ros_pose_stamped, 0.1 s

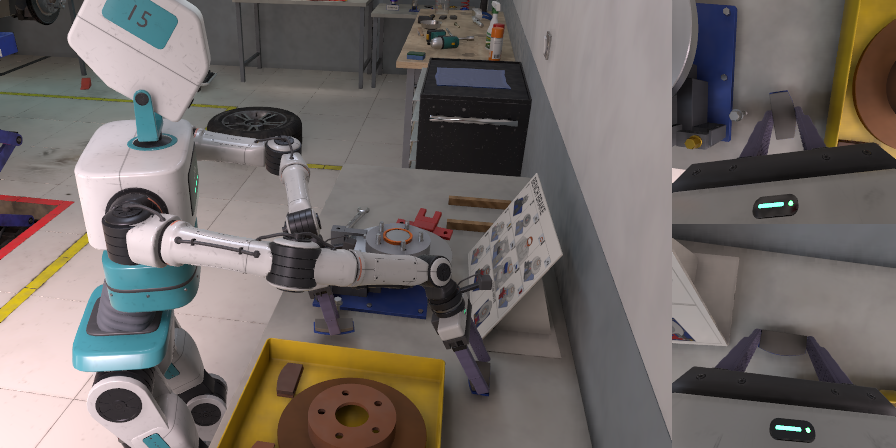R 720 -322 31, 44 -17 -88, -36 -93 0, 85. L 434 -140 51, 25 -1 -97, -8 -100 -1, 41. Base. Camera 281 -1277 909, 12 88 -47, 99 -14 0
right_pose: {position: {x: 0.7201, y: -0.3220, z: 0.0313}, orientation: {x: 0.953, y: -0.180, z: 0.239, w: 0.043}}
right_gripper: {position: 0.0853}
left_pose: {position: {x: 0.4340, y: -0.1400, z: 0.0514}, orientation: {x: -0.991, y: 0.041, z: -0.125, w: 0.001}}
left_gripper: {position: 0.0413}
base: {forward: 0.0000, left: 0.0000, turn_left: 0.000}

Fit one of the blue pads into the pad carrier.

right_pose: {position: {x: 0.7015, y: -0.2977, z: 0.0728}, orientation: {x: 0.948, y: -0.200, z: 0.247, w: -0.019}}
right_gripper: {position: 0.0753}
left_pose: {position: {x: 0.4049, y: -0.1107, z: 0.0847}, orientation: {x: -0.980, y: 0.170, z: -0.103, w: -0.007}}
left_gripper: {position: 0.0315}
base: {forward: 0.0002, left: -0.0001, turn_left: 0.000}
